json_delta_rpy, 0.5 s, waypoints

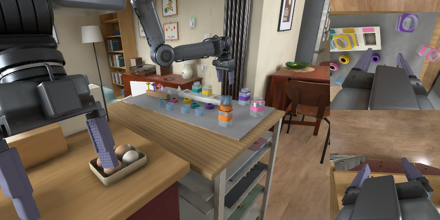R 385 -342 279, 33 -9 -94, -2 -100 9, 94. L 290 656 164, 7 14 -99, 90 -44 0, 72. Base. Camera 588 -433 436, -52 77 -37, 84 53 -7

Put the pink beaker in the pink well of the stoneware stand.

{"left": {"position": {"x": 184.3, "y": -82.2, "z": -24.7}, "rotation": {"roll": -7.9, "pitch": 3.9, "yaw": -14.0}}, "base": {"forward": 0.0, "left": -0.2, "turn_left": 0.0}}
